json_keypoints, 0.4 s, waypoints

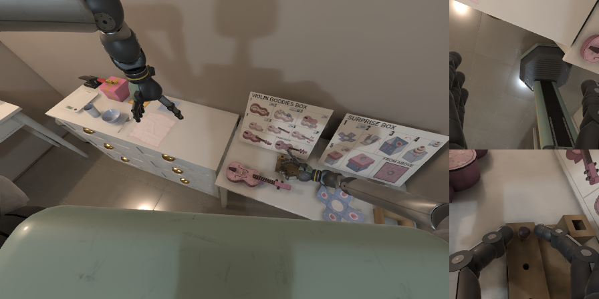R 476 -298 35, 41 78 -47, 91 -36 20, 22, tips 0 -21 145, 23 99 132, 0 19 146, -23 103 129. L 494 262 394, 0 0 -100, 0 -100 0, 126, tips 0 76 145, 23 -74 147, 0 -74 147, -23 -74 147. Base. Camera 122 3 798, 51 3 -86, 6 -100 0
{"right": {"points": [426.4, -391.7, 91.2, 456.9, -290.4, 30.8, 494.7, -305.4, 39.1], "thumb": [0.0, -20.7, 144.8], "index": [23.0, 99.0, 132.4], "middle": [0.0, 18.5, 146.2], "ring": [-23.0, 102.9, 128.9]}, "left": {"points": [494.4, 262.3, 513.8, 494.2, 189.4, 393.7, 494.2, 335.5, 393.8], "thumb": [0.0, 75.7, 144.9], "index": [23.0, -74.0, 146.6], "middle": [0.0, -74.0, 146.6], "ring": [-23.0, -74.0, 146.6]}, "base": [0.0, 0.0, 0.000]}

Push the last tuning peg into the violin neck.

{"right": {"points": [426.3, -391.7, 91.2, 462.1, -292.5, 32.0, 489.4, -303.3, 38.0], "thumb": [0.0, -13.8, 144.8], "index": [23.0, 103.0, 129.4], "middle": [0.0, 12.5, 146.2], "ring": [-23.0, 102.9, 129.0]}, "left": {"points": [494.4, 262.2, 513.8, 494.2, 189.2, 393.8, 494.2, 335.3, 393.9]}}
